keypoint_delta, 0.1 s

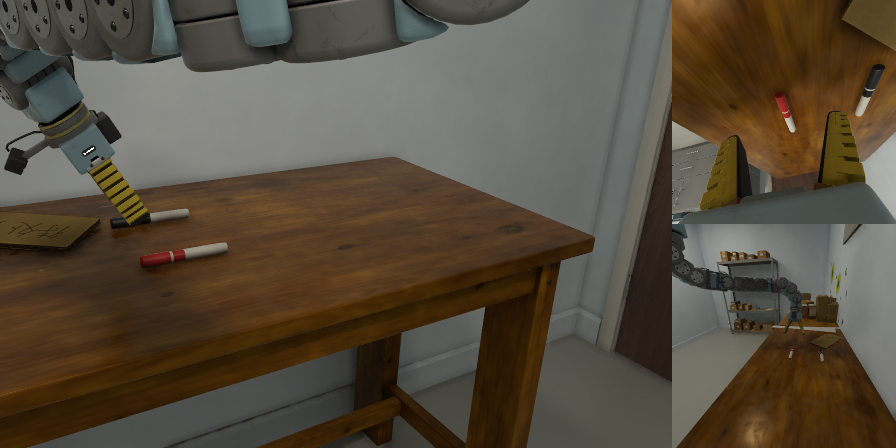R -278 317 860, 42 87 25, -52 0 86, 92. Camera 414, 2 36 93, 100 -4 0

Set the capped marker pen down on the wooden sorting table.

R497495498
